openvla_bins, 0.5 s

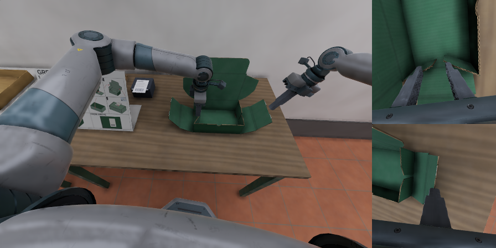R 419 -84 679, -33 52 79, 94 24 24, 0. L 63 -78 735, 2 46 89, -6 89 -46, 50. Base. Head 9 54. Camera 638, 0 -58 -81

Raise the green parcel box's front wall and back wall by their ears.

132 128 131 126 127 128 0 128 128 128 128 128 128 101 128 128 128 128 128
